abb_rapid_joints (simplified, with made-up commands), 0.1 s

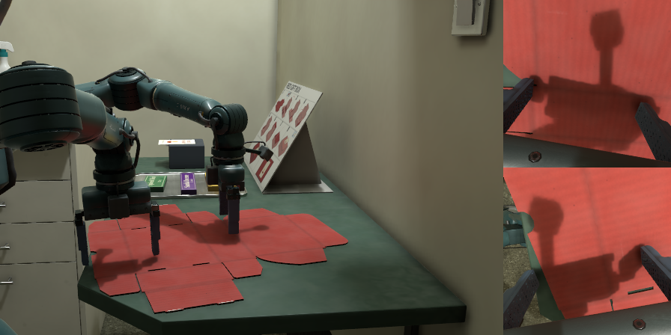R joints 111 31 -110 121 99 -73 -16, 358 -84 822, 3 1 -100, 98 20 3, 110. L joints 102 13 -109 65 -73 81 -127, 562 70 827, 1 1 -100, 7 -100 -1, 110. Torso joints 244. Base. Camera 467 -985 1185, 13 96 -23, 99 -13 1
T_ROB_R: MoveAbsJ [110.9,31.0,-109.9,121.4,99.3,-72.8,-15.6], v10, fine, tool0;
T_ROB_R: g_MoveTo 110.0;
T_ROB_L: MoveAbsJ [102.1,12.8,-108.7,65.0,-73.0,80.9,-126.8], v10, fine, tool0;
T_ROB_L: g_MoveTo 110.0;
Set_torso [243.7];
Set_base [0.0,0.0,0.0];

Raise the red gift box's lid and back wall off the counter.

T_ROB_R: MoveAbsJ [109.8,31.1,-110.7,121.6,97.6,-72.1,-15.8], v80, fine, tool0;
T_ROB_L: MoveAbsJ [102.2,13.4,-108.7,65.5,-72.8,81.1,-126.5], v50, fine, tool0;
Set_base [-0.1,0.0,0.0];
